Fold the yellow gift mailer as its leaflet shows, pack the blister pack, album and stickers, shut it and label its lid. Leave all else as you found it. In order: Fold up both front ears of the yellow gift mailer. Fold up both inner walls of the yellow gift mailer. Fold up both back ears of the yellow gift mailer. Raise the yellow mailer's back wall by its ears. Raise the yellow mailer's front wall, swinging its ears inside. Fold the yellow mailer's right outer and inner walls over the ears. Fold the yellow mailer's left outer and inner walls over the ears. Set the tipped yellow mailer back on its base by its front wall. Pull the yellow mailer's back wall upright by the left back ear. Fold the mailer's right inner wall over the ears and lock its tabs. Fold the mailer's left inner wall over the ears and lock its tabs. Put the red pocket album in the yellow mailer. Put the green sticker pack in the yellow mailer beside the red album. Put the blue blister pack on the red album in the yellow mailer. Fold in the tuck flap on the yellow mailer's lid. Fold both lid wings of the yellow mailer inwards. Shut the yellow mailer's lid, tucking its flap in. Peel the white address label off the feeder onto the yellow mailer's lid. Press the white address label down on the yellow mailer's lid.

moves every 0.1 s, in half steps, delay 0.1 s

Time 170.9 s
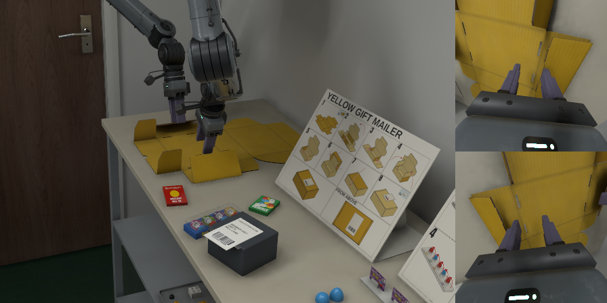C526 R493698666487594531463466586045e498604571 L470702719513594469462534586044e398598766

R544448474492500496500e529480480 L511442549505500503500
R569482487486500494500 L537472558513500507500
R592506499481500491500 L561490567519500509500
R599516501476500491500 L570502568522500510500
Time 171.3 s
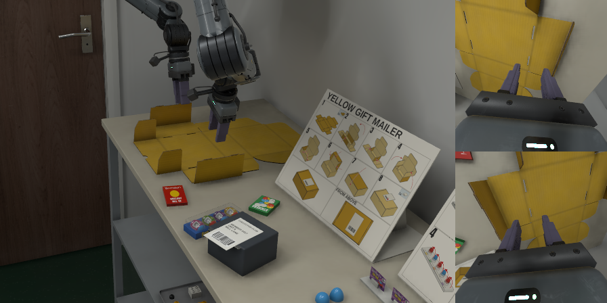C526 R506692663491597523462475589045e504603572 L476694731510597477461525589044e403597771

R597520503476500491500 L572506570524500509500
R592518505479500492500 L568506565522500510500
R558512503486500494500 L542504539513500507500
L514500512505502503500
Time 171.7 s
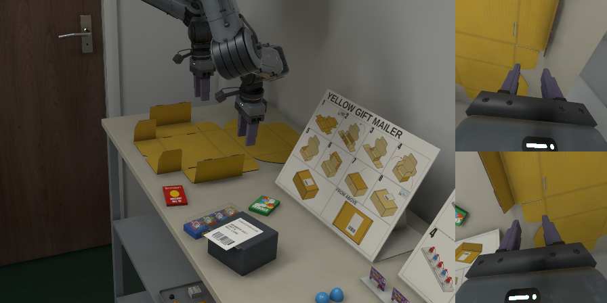C526 R525695664497600508461491591045e511606584 L490695744504600491460510591044e417602770

hold
R497500499
hold
hold
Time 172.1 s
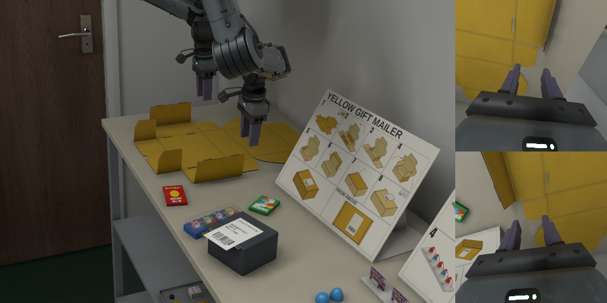C526 R524695663497600508461492592045e511606584 L490695744503600492461509592044e417603770

hold
hold
R502540499 L499540498500498500500
R506580498500498500500 L501580497e517512488
R505592496e508506527 L502594493e528516483
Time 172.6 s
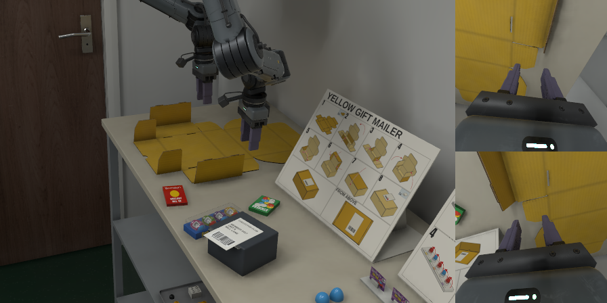C526 R525704663496600507460492591045e511607586 L490704744503600492460509591044e419604769

R508584500e508506533 L505586496
R506562500 L501560497
R500536500 L500534500
R497516509 L504516492
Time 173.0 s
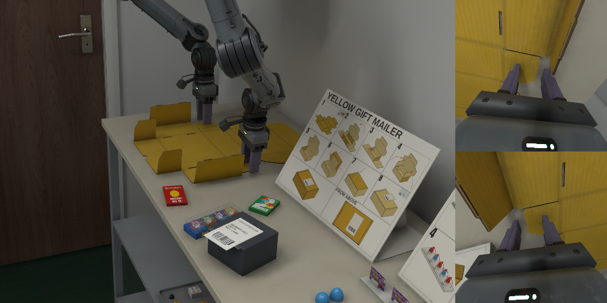C526 R525718663497600507460492591045e512609592 L490718743503600492460509591044e424607765

R495506516 L509506482
R495506516 L511504474
L511502469497500499500
L508492479
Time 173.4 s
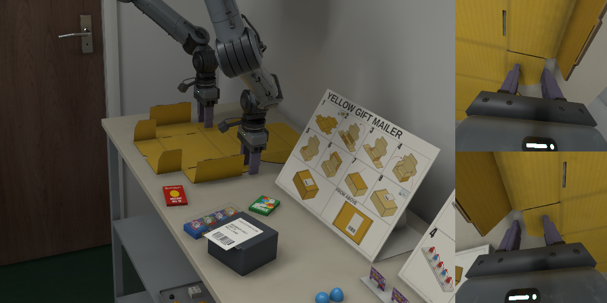C526 R525718663498600505460494592046e511609594 L492718740503600493459507591044e425608763

R494504514507498502500 L505480488
L504472492
R495506510 L505470490
L509458481
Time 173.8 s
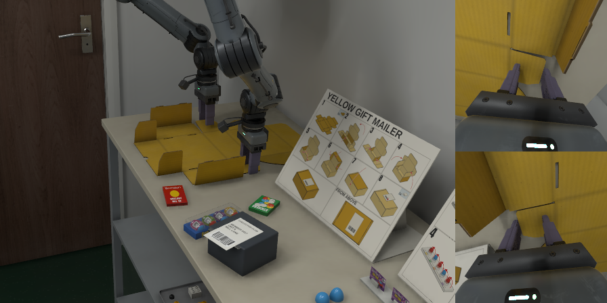C526 R525718664498600506460494591046e511609594 L492713739503600493459507591045e424607763

L513448469
L519450454492500496500
L524458444486500494500
L528474435478500490500
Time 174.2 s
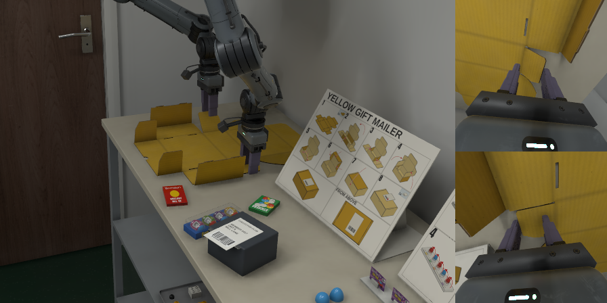C526 R525718664498600505460494591046e511609594 L497701729505599488459513590045e422608762

L530490430473500487500
L530514428471502488500
L526536435473502487500
L517556459483500493500
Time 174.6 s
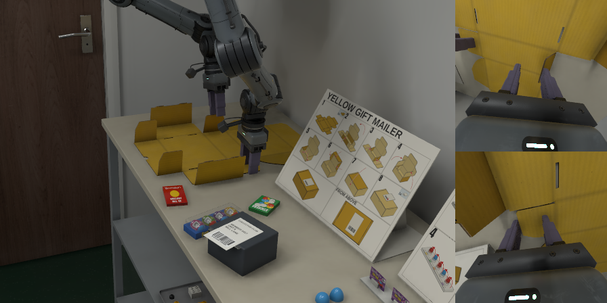C526 R525718664498600506460494591046e511609594 L503704715513595470462532587044e424611757

L515552466
L512546477e528508483
L505540490
L501528497
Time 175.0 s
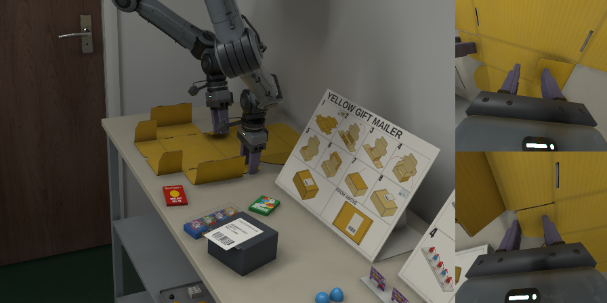C526 R525718664498600506460494591045e511609594 L505713710514594468462534586044e430613752

R495506512 L498518501
R491506519
R487504525
R487492527
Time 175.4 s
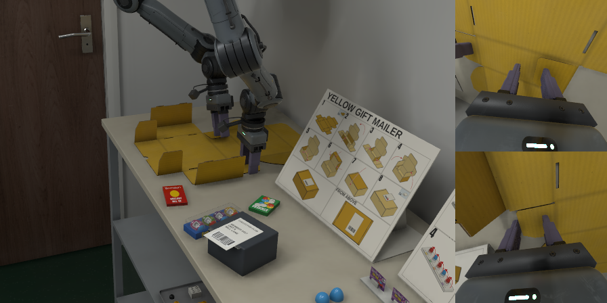C526 R525718664498600505460495591046e511609595 L505714710513594469462533586044e430613752

R487480527
R489472524
R486468523
R483458533
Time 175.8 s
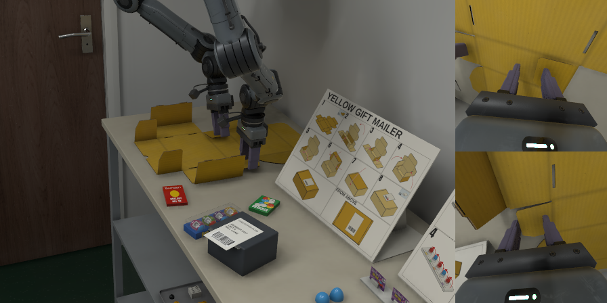C526 R525712667498600505460494591047e511609593 L505714711513595471462532587044e430613752

R476448545
R470448560512498505500
R466458567519498507500e495504512
R463478575524500511500e497504511
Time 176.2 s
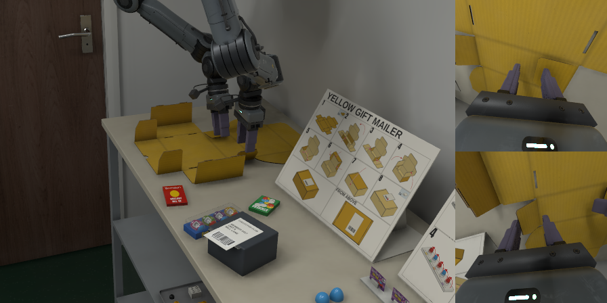C526 R521701675496600509460490591046e510610594 L505714711513595471462532587044e430613752

R463498576529500514500
R465520570531498513500
R472538553526498511500
R478550538517500507500
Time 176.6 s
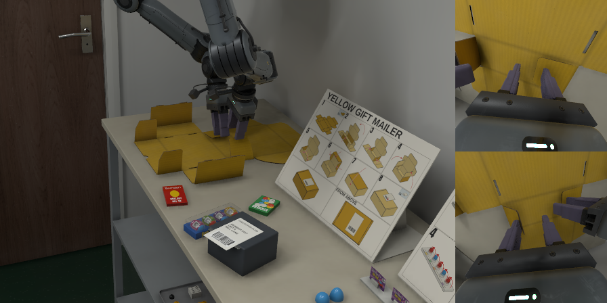C526 R513705691487595529461468586045e508612599 L505714711513595470462532587044e430613752

R482548537
R488546523
R493538513
R497522503
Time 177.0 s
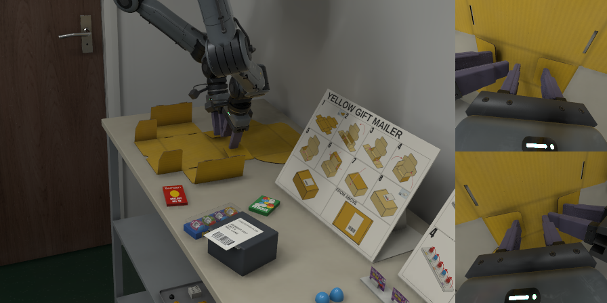C526 R511713696486594531462466586045e506613606 L505714711513595470462533586044e430613752

R499502498 L498506492
R499470498 L498472492
R499432498e507494468 L496432495
R505418488e510490457 L495412516
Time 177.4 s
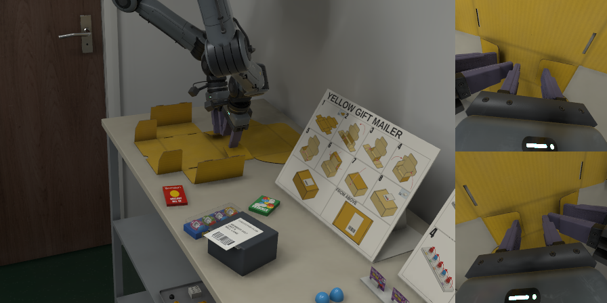C526 R511704696486594531462466586045e506613603 L505704711514594469462534586044e427612754

R513422475501500502500e509490455 L484416534498500501497
R514444458496498508500 L461436544
R518468450493494511506 L439456546500500500494
R519494448489492518500 L426470550
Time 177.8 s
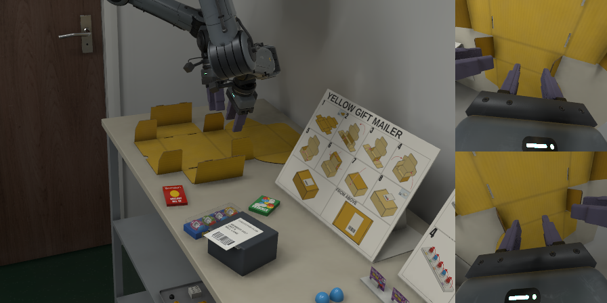C526 R514693687480594528461466586045e509611596 L495691720514594469462534586038e416607762

R520510443484490524509 L419478550500500500490
R519516442485490526500 L417482551
R519516446484492524500 L422484545
R510510465490494516500 L452490528
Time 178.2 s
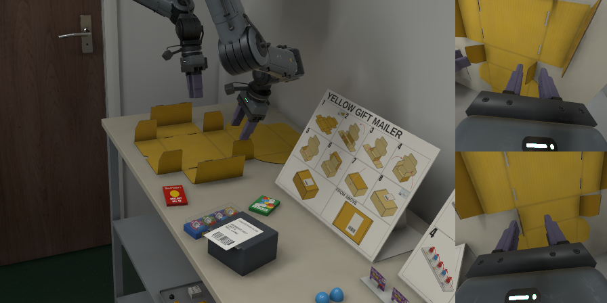C526 R518697676464592517462469587054e516609600 L479688729514594469462534586034e401597770

R505502490
R503502495
hold
hold
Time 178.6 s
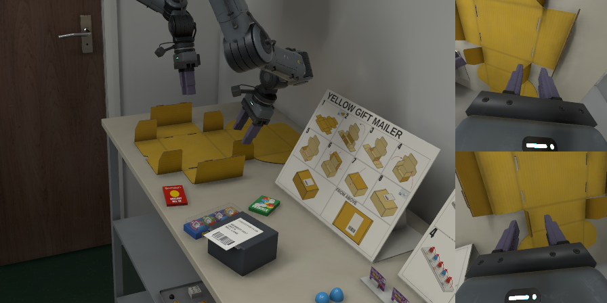C526 R519697674461591515461469587054e517608601 L478687731514594469462534586034e399596771

hold
R503528495498500501494 L500502500505542488500
R506554494500502500487 L500502500511582474500
R507560496 L501500504515596468500
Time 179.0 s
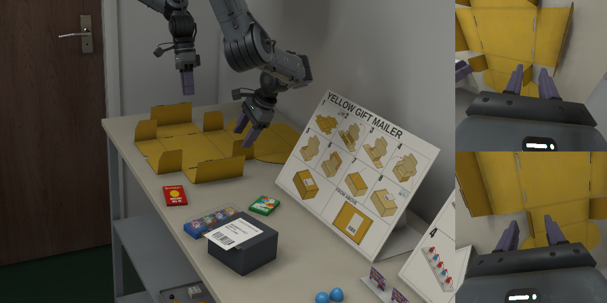C526 R520704674461591516462469587054e517609603 L478688731513594469503531595034e401594775

R505556494500500500460 L498500501515596468500
R503534495500500500460 L500500500513596469500
R500510500501500496460 L500500500513596469500
R497500497503500484471 L500500500513596467500
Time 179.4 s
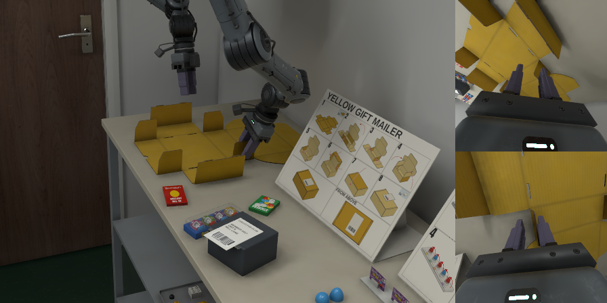C526 R520710673462591516462469587015e516609606 L478688731513594469565516575034e405591781

R491494497509500474500 L498500501513596467500
R487494493511500469500 L499500498515598468500
R487494493511500467500 L499500498515596468500
R488496495511500467500 L500500500513596469500
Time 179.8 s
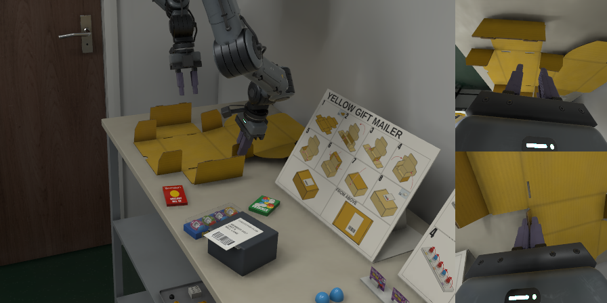C526 R518709672482596523456472585007e509609591 L478688731514594469599489511034e409588785

R486498496511500467500 L501500502513596469500
R487498498508502466500 L502500499515596466500
R487498498506504465500 L499500498515596466500
R485500498502506466500e489494478 L498500501513596469500
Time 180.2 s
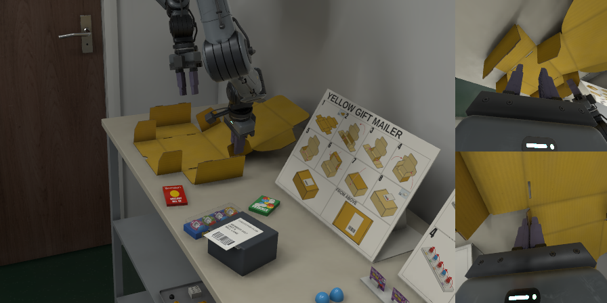C526 R515707672509595529451479584007e504608581 L478688730514594469568468434034e412585789

R485500498500508466500 L503502501514590472500
R485502498500508466500 L513510494518558490500
R485504498502510466500 L525518486520522510500
R484506497502510466500 L534522481523504520500
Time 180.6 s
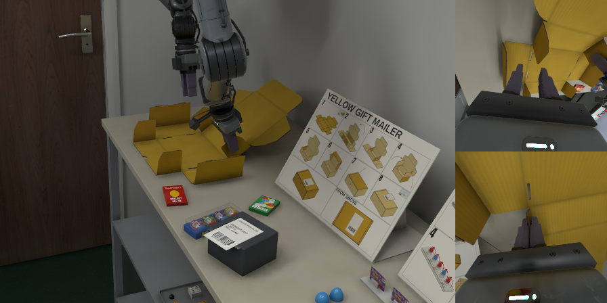C526 R513707672531591528452489587006e502608581 L480690729508597476539474412034e420589788

R485506498501512468500 L533522484526500521500
R485508498499512471500 L531522484526500521500
R485508498500512473500 L529518487523502520500
R489508499499506484500 L518510490514502512500
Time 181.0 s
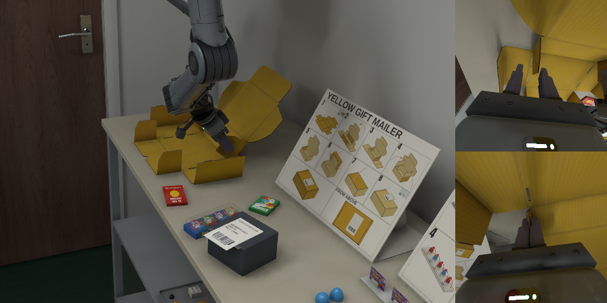C526 R510707672556579525460500592006e495613591 L488694725492600494540498408034e437600776

R494508500499502496500 L505504496
R497506499 L498502501503498501500
hold
hold
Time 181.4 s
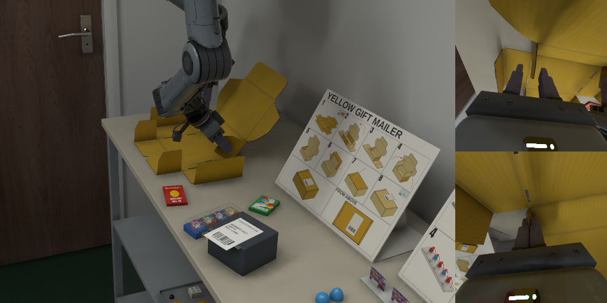C526 R510707672557579525460500592006e494614593 L488695725491600496540500408034e440601774

hold
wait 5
L493530498500500500496
L491560497500500500492
L490566495
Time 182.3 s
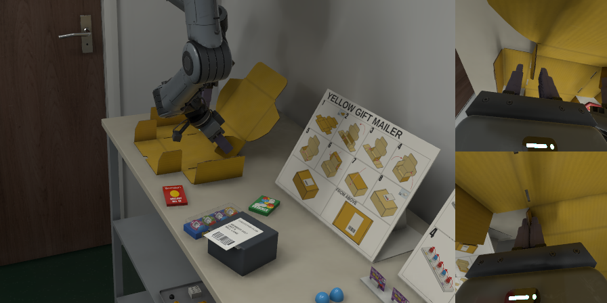C526 R510707672557579525460500592006e494614593 L487699725491599496540500408034e440602773

L495556497
L496534499
hold
hold
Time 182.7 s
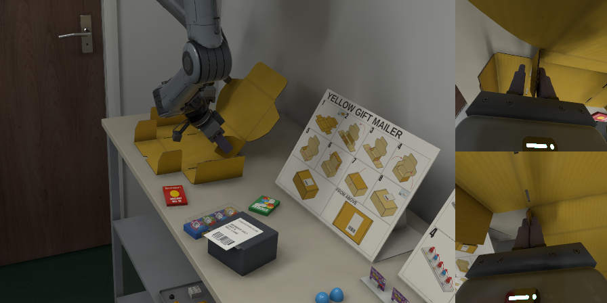C526 R510707672557579525460500592006e494614593 L487709724491600496540500408026e440604771

L498500501502500499474
hold
hold
L499500503
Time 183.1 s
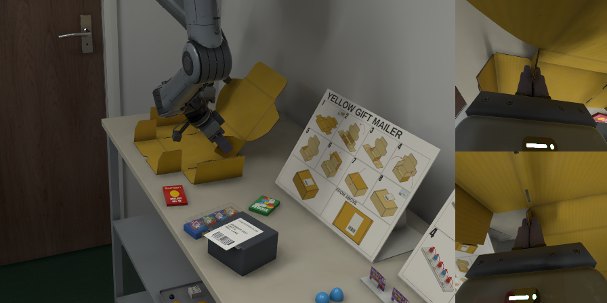C526 R510707672557579525460500592006e494614593 L487709724491600497540500408007e440604771

L499500503500500500500
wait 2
R497506499498500501516 L499502503
R494500495498500501524 L499504503
R472470486e502496487
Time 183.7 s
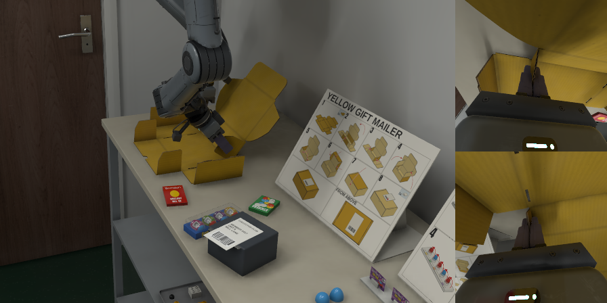C526 R509706671556579525460500592007e494614593 L487709724491600496540500408006e440604771

R446440475501498502535e500492473
R427446462508496506500e491488457 L496506501505500490500
R414468453514496510528e485484446 L495506497507500481500
R408480447514494512500e485482444 L492508496510500478500
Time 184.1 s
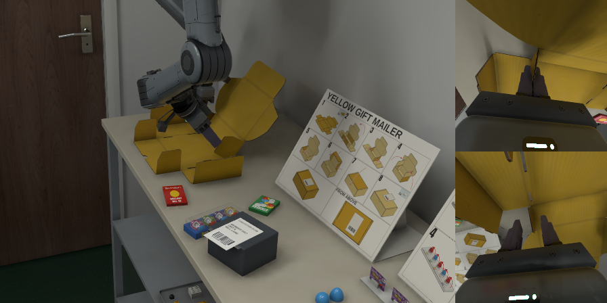C526 R494697664552580530458493591053e492611583 L486709724498600499540500408006e437603772

R409484449516494512505e480482450 L492508496508500479500
R408500455520502502500 L492508496509500481500
R410518467523508493496e412500492 L490508495509500481500
R424532480522510491500e396500503 L491508497509500481500
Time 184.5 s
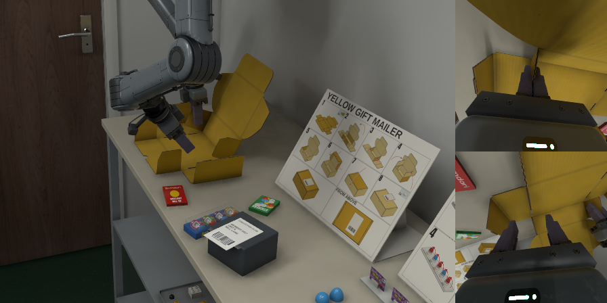C526 R475697654550576541459479589058e481609576 L485710724514599506540500408006e434600776

R450542482517508493480e417502516 L491508497507500481500
R488556489507504496500 L495508497505500488500
R513562496501502497500
R517540501
